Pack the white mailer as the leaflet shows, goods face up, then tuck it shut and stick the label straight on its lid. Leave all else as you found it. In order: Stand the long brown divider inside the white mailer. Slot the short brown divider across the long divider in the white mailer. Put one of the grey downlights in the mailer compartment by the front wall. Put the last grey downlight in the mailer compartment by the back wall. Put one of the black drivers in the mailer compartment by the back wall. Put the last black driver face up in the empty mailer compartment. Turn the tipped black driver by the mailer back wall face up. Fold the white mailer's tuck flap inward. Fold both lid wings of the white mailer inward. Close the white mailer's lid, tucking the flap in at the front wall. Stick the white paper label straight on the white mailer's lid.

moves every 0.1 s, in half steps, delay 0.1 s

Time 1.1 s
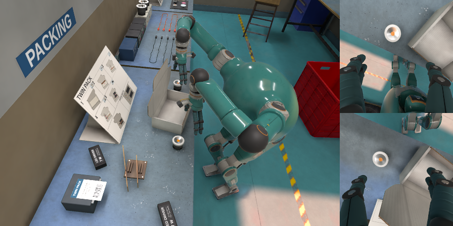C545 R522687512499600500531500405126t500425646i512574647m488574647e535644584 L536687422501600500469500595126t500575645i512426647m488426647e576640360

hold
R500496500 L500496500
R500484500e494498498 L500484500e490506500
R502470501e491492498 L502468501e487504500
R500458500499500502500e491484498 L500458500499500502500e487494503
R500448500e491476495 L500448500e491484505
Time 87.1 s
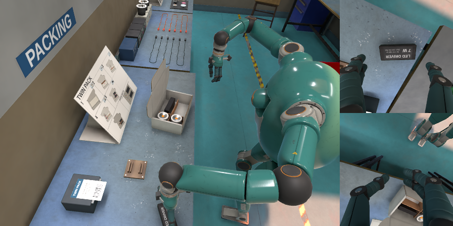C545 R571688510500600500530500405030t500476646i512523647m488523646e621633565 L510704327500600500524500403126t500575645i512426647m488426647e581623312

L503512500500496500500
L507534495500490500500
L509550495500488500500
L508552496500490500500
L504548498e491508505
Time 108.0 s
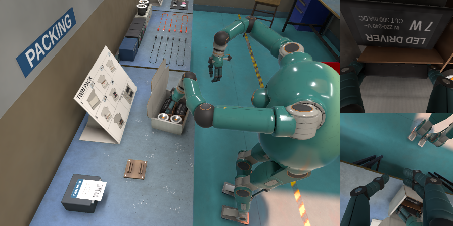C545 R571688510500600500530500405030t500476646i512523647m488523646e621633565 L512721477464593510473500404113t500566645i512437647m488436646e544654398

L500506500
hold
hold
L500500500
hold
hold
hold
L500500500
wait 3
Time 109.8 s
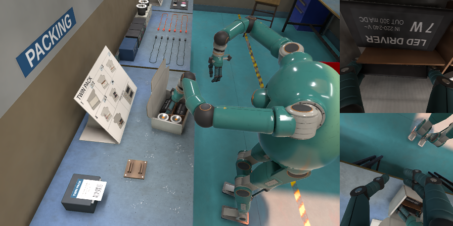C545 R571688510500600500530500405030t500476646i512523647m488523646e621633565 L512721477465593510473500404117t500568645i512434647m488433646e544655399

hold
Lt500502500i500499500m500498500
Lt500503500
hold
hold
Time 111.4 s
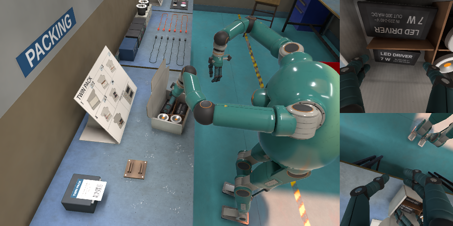C545 R571688510500600500530500405030t500476646i512523647m488523646e621633565 L512709477466593510472500404118t500568645i512433647m488433646e543649398

L484470469497508497500
L476484454494512498500
L472494446494512498500
L472496446495512496500
L473496451495512496500
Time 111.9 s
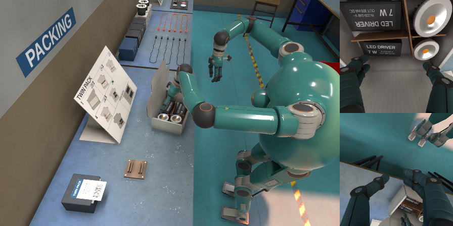C545 R571688510500600500530500405030t500476646i512523647m488523646e621633565 L506705465469595509463497407118t500568645i512433647m488433646e541646387

L483498470497508497500
hold
hold
L502500501
L500502500
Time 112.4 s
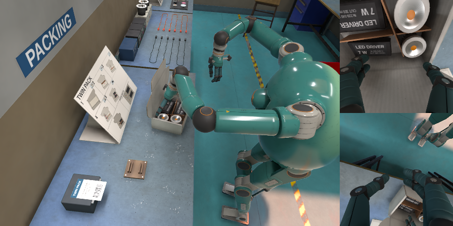C545 R571688510500600500530500405030t500476646i512523647m488523646e621633565 L504705462470595509460496409118t500568645i512433647m488433646e541645384

L493512502498500499500
L489524504
L492528504
L496528502
L498526499
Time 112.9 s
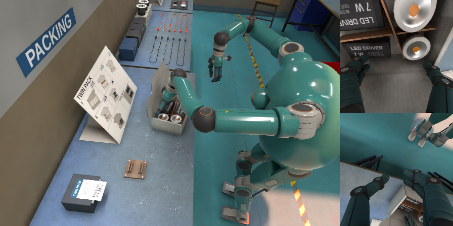C545 R571688510500600500530500405030t500476646i512523647m488523646e621633565 L502710462471595508460496409118t500568645i512433647m488433646e541648386

L500524500
L502516504
L504506508
L505500509
L507500511
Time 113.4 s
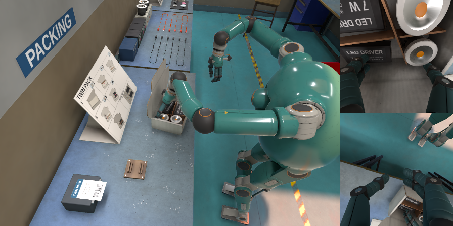C545 R571688510500600500530500405030t500476646i512523647m488523646e621633565 L503714463471595508460496409118t500569645i512433647m488433646e542650387

L507500511
L505496509
L502488504
L500480497
L503472497
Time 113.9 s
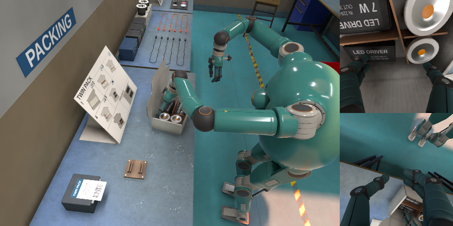C545 R571688510500600500530500405030t500476646i512523647m488523646e621633565 L504711465471595508460496409118t500568645i512433647m488433646e542649388

L507468498
L506478499
L503492500
hold
hold
R486492501490512502500 L510476498496512499500t500495500i500504500m500505500
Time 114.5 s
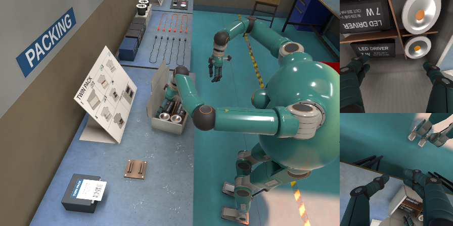C545 R571688510500600500530500405030t500476646i512523647m488523646e621633565 L505707465471595508460496409118t500568645i512433647m488433646e541647388

R470486501482528503500 L524452496493522496500t500487500i500512500m500512500e497464495
R457478501472540503500 L532438496489528494500t500488500i500512500m500512500
R450476500465548502500 L536440494488530493500t500492500i500512500m500512500
R443474503462550499500 L538440495489532494500t500495500i500512500m500512500
R443474503460550495500 L541440495489532494500t500496500i500512500m500512500
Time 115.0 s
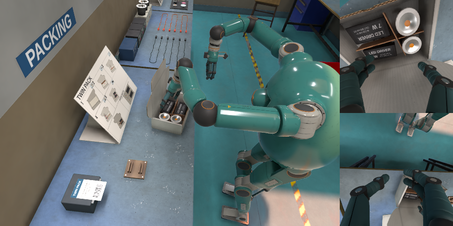C545 R561683510495597478499478402030t500476646i512523647m488523646e625634567 L512694463476597507441491420090t500555646i512448647m488448646e541637386

R445472501460550492500 L545444496491530492500t500494500i500512500m500512500
R445472501459548490500 L549446497491530492500t500492500i500512500m500512500
R445472501457546486500 L552452496491532492500t500491500i500512500m500512500
R445474501457544483500 L557456497491532492500t500491500i500512500m500512500
R445474501457542480500 L558464499491532492500t500491500i500512500m500512500
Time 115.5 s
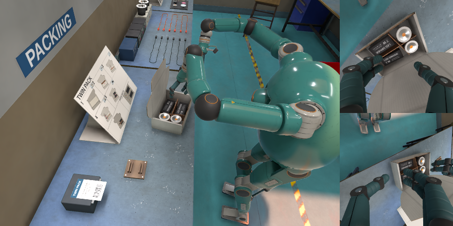C545 R546675510486583447456447428030t500476646i512523647m488523646e623639567 L525679462484599505419490442062t500545646i512466647m488466647e541629385

R445474501455540479500e481516492 L560472503494532492500t500489500i500512500m500512500
R445474501455538476500 L562490510494532492500t500488500i500505500m500505500
R444472498455534473500 L560508516492534491500t500488500i500505500m500505500
R444472498455530470500 L539526522493536489500t500488500i500504500m500504500
R446474497454528467500 L512542523495536491500t500498499i500503499m500502499
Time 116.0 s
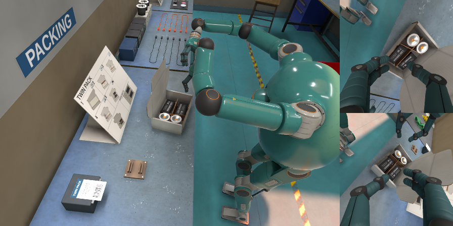C545 R533668509480562424427439469030t500476646i512523647m488523646e618643564 L540675464491600502406492467035t500530646i512477647m488477647e541628389

R446472497453526466500 L487552525496534492500t500498499i500505499m500505499
R447470495451524465500 L468554526498532490500t500499500i500501500m500500501
R448470494451520465500e458540460 L457552524498532490500t500495500i500502500m500501500
R448472494451516462500e451548449 L450550523498532493500
R446486502451512462500e443546434 L447546521498532493500t500498500i500499500
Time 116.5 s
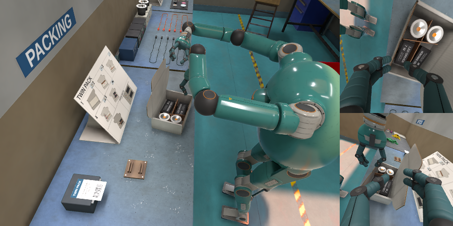C545 R517659507475528407407466515030t500476646i512523647m488523646e604653553 L535689471501600499400501501024t500523645i512482646m488481646e542637398

R447504511454508462500e438528428 L448544519499530492500t500499500i500501500m500501500
R460508511466506472500e449506440 L458530517501524493500t500498500m500502500
R475506508480504483500e463496457 L471522510501516496500t500499500i500501500m500500501
R484500507486502491500e468484460 L478512508501512498500i500498500m500499500
R484506507489500491500e457466449 L481516508498512499500m500498500
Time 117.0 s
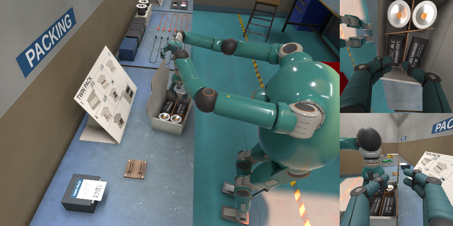C545 R507658509473505404404496527030t500476646i512523647m488523646e593656540 L525698475507600498403507522020t500520645i512483646m488483646e544640405

R487504503491500492500e456454446 L482512506498510499500
Re476470467 L490506502
hold
hold
hold
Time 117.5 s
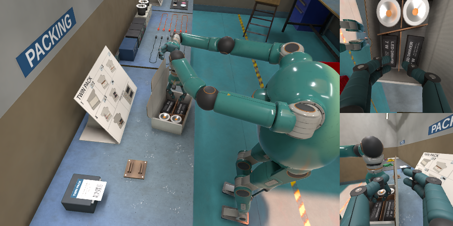C545 R505658509473500404404502527030t500476646i512523647m488523646e586649530 L521700476508600497404509528022t500520645i512481646m488481646e546641409

hold
L495522503501498498500
L491544505503496500500
L492554504
L495548503t500497500i500503500m500504500
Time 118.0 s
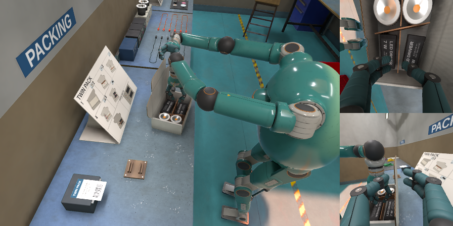C545 R505659510473500404404502527030t500476646i512523647m488523646e586649530 L520706476508600498404509526022t500520645i512481646m488481646e546645410

L499542502t500496500i500504500
L500536500i500504500m500504500
L500520500t500496500i500504500m500504500
R498500499 Lt500496500i500504500m500504500
R496500489e511522515 L500500500t500496500i500504500m500504500
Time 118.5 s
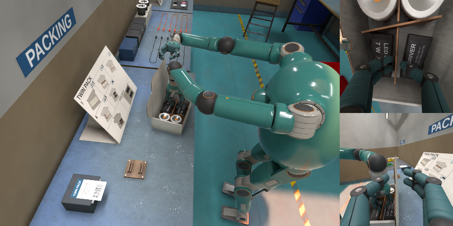C545 R505659510473500404404502527030t500476646i512523647m488523646e586649530 L520715477508600498404509526014t500516645i512485646m488485646e547649411

R495500478498500499500 Lt500496500i500504500m500505500
R496502476 Lt500496500i500504500m500505500
R496500473 Lt500496500i500504500m500505500
R496500471500502500500 L499500502t500496500i500504500m500505500
R496500471 L498500506t500501500i500505500m500501500
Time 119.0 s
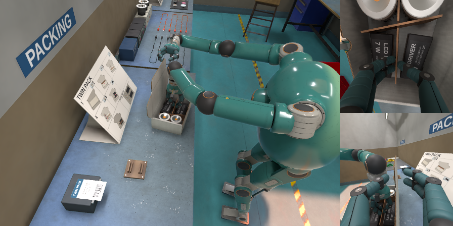C545 R504659505473500404404503527030t500476646i512523647m488523646e589656534 L520715477508600498404508526002t500510645i512491646m488492647e547649411

R496502473 L498500509t500497499i500502499m500503499
R496502476 L498500509500502500500t500489495i500507496m500509496
R498502483 Lt500481490i500512493m500514493
Lt500480489i500515493m500515492
Li500515493m500515492
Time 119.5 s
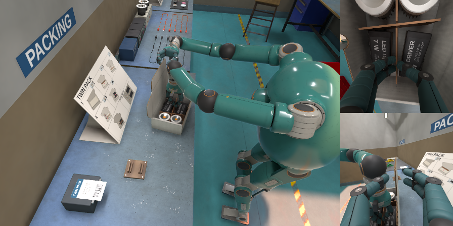C545 R503659498472500404404503528030t500476646i512523647m488523646e591661535 L520715478508600498404509527000t500508645i512493646m488494646e548649413

hold
Lt500479488i500517492m500517492
L500500500500502500500t500477487i500518491m500518491
L502500501500506500500t500477486
L503500503500508500500m500519490
L502500504500506500500t500482490i500514493m500514493
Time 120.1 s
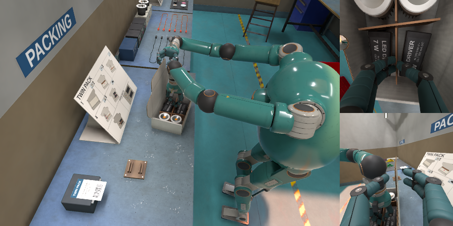C545 R503659498472500404404503528030t500476646i512523647m488523646e591661535 L520715478508600498405508529000t500507644i512493646m488494646e548649413

Lt500494497i500505498m500505498
L500500500t500501500i500499500m500499500
Lt500502500i500498500m500498500
Lt500503500i500497500m500497500
Lt500504500i500496500m500496500
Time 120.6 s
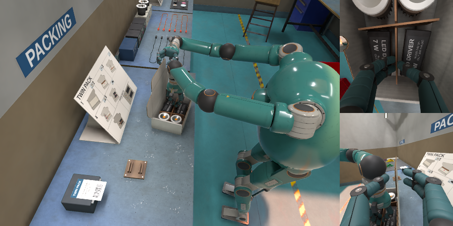C545 R503659498472500404404503528030t500476646i512523647m488523646e591661535 L520715479508600498405508531001t500510645i512491646m488492646e548649413

Lt500511500i500489500m500488500
hold
hold
Lm500496500
hold
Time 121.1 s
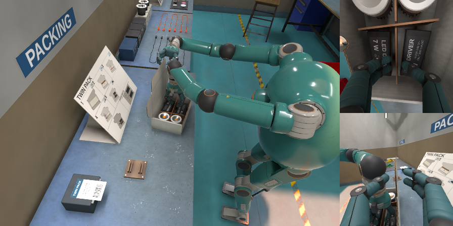C545 R503659498472500404404503528030t500476646i512523647m488523646e591661535 L520715479508600498405508531023t500521645i512480646m488481646e548649413

hold
L500496500
L500472500
L503448500
L510438498
L522446492
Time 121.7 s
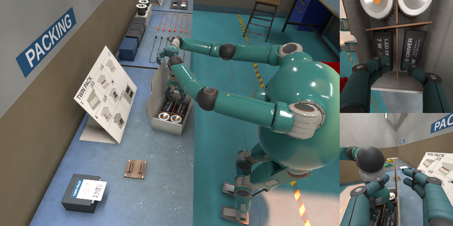C545 R503659498472500404404503528030t500476646i512523647m488523646e591661535 L520708479508600498405508531025t500521645i512479646m488479646e548646413

L543464489499498502500
L562484481499496502500
L570500478499496502500
L566506479500496500500
L546518486500496500500
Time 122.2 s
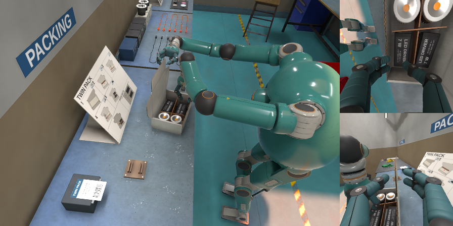C545 R503659498472500404404503528030t500476646i512523647m488523646e591661535 L536702474506600498404507529025t500521645i512479646m488479646e543643401

L524530493
L510538498
Rt500504500i500495500m500496500 L503538500t500498500i500503500m500504500
Rt500505500i500494500 L500526500t500497500i500504500
Rt500505500i500494500m500495500 Lm500505500
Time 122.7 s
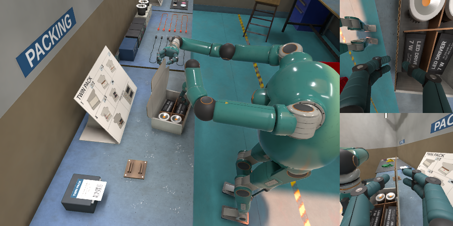C545 R503659498472500404404503528024t500479646i512520647m488520646e591661535 L539710473507600498404507528021t500520645i512481646m488482646e543647400

Rt500505500i500494500m500496500 Lt500497501i500504500m500505500
Rt500505500i500494500m500496500 Lt500497501i500504500m500505500
Rt500505500i500494500m500495500 Lt500496500i500504500m500505500
Rt500505500i500494500 Lt500495500i500504500m500505500
Rt500505500i500494500m500495500 Lt500495500i500504500m500505500
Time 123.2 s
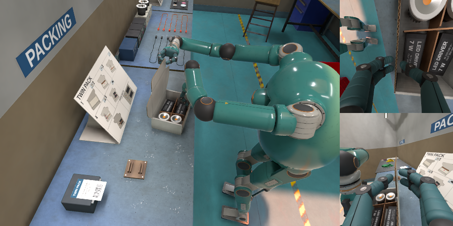C545 R503659498472500404404503528011t500486646i512512647m488515646e591661535 L539710473507600498404507528011t500515645i512486646m488488647e543647400

Rt500505500i500494499m500495500 Lt500495500i500504500m500505500
Rt500505500i500494499m500495500 Lt500495500i500504500m500505500
Rt500501500i500499500m500495500 Lt500495500i500504500m500501500
Rm500495500 Lt500497500i500504500
Rt500502499i500498499m500499500 Lt500501499i500505500m500500499
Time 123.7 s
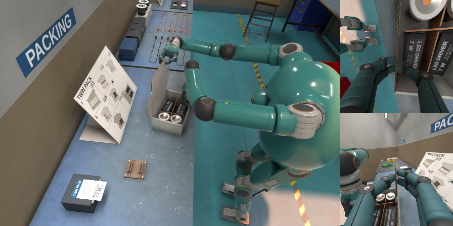C545 R503659498472500404404503528001t500490646i512507647m488508647e591661535 L539710473507600498404507528001t500509646i512491647m488492647e543647400

Rt500513495i500491496m500494497 Lt500491495i500506497m500509496
Rt500522489i500484492m500487493 Lt500481490i500513493m500517493
Rt500526484i500479489m500482490 Lt500474485i500519489m500521489
Rt500525485m500482490 Li500518490m500520490
Ri500478489m500481490 Lt500476486
R502500501500500503500
R508500499504500517500
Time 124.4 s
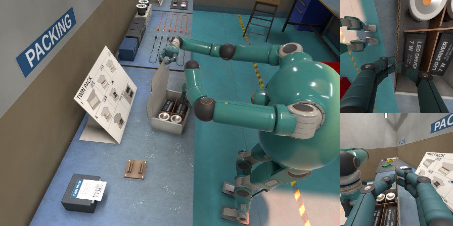C545 R503659498472500404404503528000t500493645i512506647m488507646e591661535 L539710473507600498404507528000t500507645i512493646m488493646e543647400

R515500497509500533500
R521502497513502547500
R524504496517502555500
R525506495517500558500i500477488m500483491e527524520
R524508496517500558500
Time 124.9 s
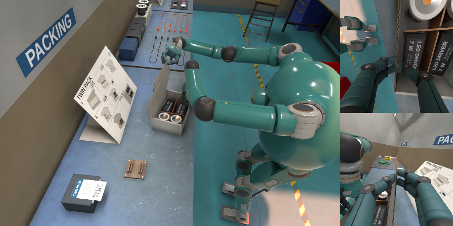C545 R507660496472500404408470527000t500492645i512508647m488505646e596667539 L539710473507600498404507528000t500507645i512493646m488493646e543647400

R524512496518502559500i500475487m500485492
R523514498517502561500
R520518498517502561500i500473485m500486492
R518520497517500558500
R517520498518502559500
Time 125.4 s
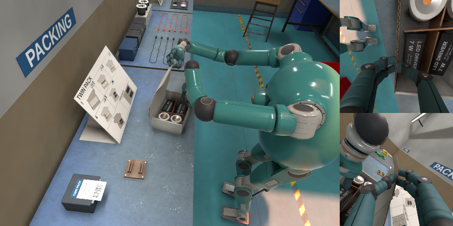C545 R513662494472499404442420517000t500492645i512509647m488504645e603676541 L539710473507600498404507528000t500507645i512493646m488493646e543647400

R517520498518502559500e519522502
R516522500518502559500e517520501
R516524500518500559500e515522497
R514526499517500558500e514524493
R511526499516502560500e512524492
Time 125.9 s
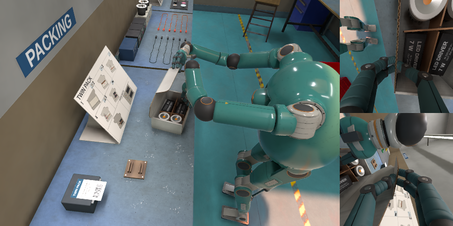C545 R518667493473500404492400502000t500493645i512509647m488505645e607682541 L539710473507600498404507528000t500507645i512493646m488493646e543647400

R509526502517502561500
R507526501518502559500
R504526501518502559500
R502524501517502558500
R500522503514502553500 L500500500
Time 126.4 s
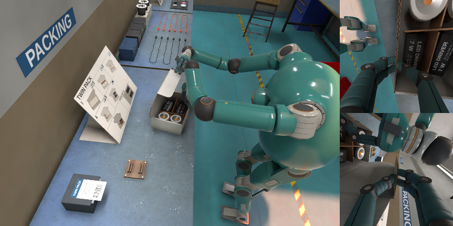C545 R520673493472500404544411487000t500493645i512509647m488505646e609687538 L539710473507600498404507528000t500507645i512493646m488493646e544647400

R500518503511502540500
R502506501504500511500
R502494501495500481500
R502486501489500460500e503490515
R502484501485500452500e503488518
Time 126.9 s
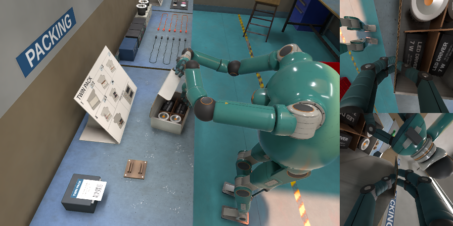C545 R520675493472500404554417484000t500493645i512508647m488505646e609688538 L539710473507600498404507528000t500507645i512493646m488493646e544647400

R502484501485498449500
R502484501485498446500
R499482502485498446500
R497482503485500446500 Lt500477487i500519490m500521489
R495482503486500447500
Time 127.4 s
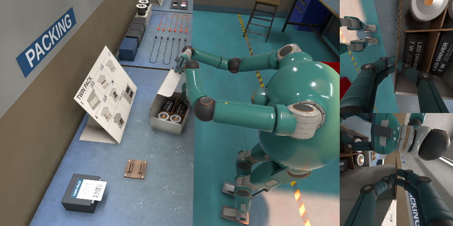C545 R520671493473500404515401496000t500493645i512507647m488506646e609685540 L539710473507600498404507528000t500507645i512493646m488493646e543647400

R495482503485498449500
R495484503486498454500
R496488502489500463500t500518490i500482491m500487494 Lt500482491i500514493m500516493
R499492502495500478500t500506497i500494497m500495498 Lt500494497i500505498m500506498
Rt500499500i500501500m500501500 Lt500501500i500499500m500499500
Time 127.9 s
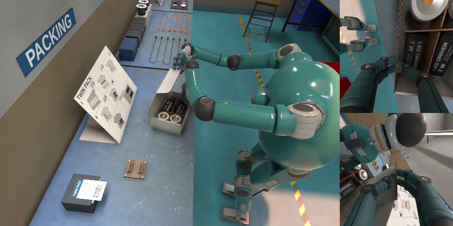C545 R518667493472500404469405509000t500492645i512507647m488507646e608682542 L539710473507600498404507528000t500508645i512493646m488493647e543647400

Rt500498500i500502500m500502500 Lt500502500i500498500m500498500
Rt500497500i500503500m500503500 Lt500503500i500497500m500497500
Rt500496500i500504500m500503500 Lt500503500i500496500m500496500
Rt500489500i500512500m500512500 Lt500512500i500488500m500488500
Rt500489500i500511500m500512500 Lm500488500
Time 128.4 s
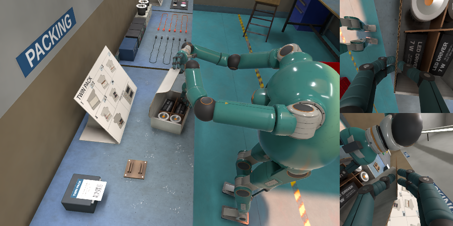C545 R518667493472500404468406509007t500487646i512512647m488511646e608681542 L539710473507600498404507528006t500512645i512489646m488489647e543647400

Rm500509500 Lt500509500i500491500
Rt500496500
hold
hold
hold
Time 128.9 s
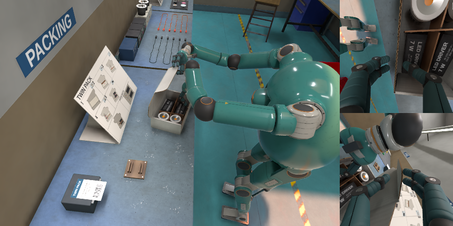C545 R518667493472500404468406509028t500477646i512522647m488522646e608681542 L539710473507600498404507528028t500523645i512478646m488478647e543647400

hold
R506500521 L500478500
R512500541502500501500t500499500i500501499m500501500e513490521 L498456499t500501500i500499500
R521498543508500509500 L505440491503500500500
R526494532517500520500i500501500m500501500 L513436477506500499500
R529486519531498531500 L513424453510500500500
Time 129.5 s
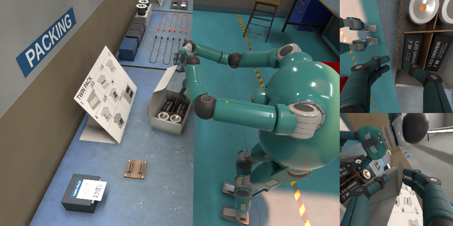C545 R521667500472502404471405507029t500476646i512522646m488522646e610680546 L540702472507600499404507528029t500524645i512477646m488478647e543643399

R531480513542496540500 L509412435516500500500
R524472512546494545500 L497410425517502498500
R513466516547490547500 L484410422515502497500
R499464520548486545500 L470414420514500499500
R489466522547484544500e477436512 L457418420516500500500
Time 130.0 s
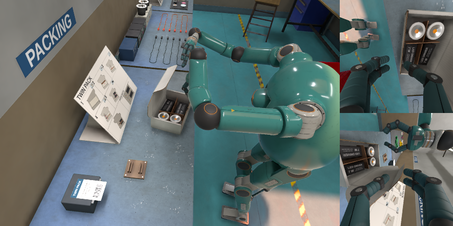C545 R527660505472530409511407466030t500476646i512523647m488523647e612670554 L539677454507599513404503529029t500524645i512477646m488478647e541632371

R481470523545482543500 L446424424516502500500
R474472525547478541500 L437430425516502500500
R470482524548474539500 L424442429517500498500
R465490523546470538500 L411456432517500498500
R467506522546468535500 L399478443516500500500
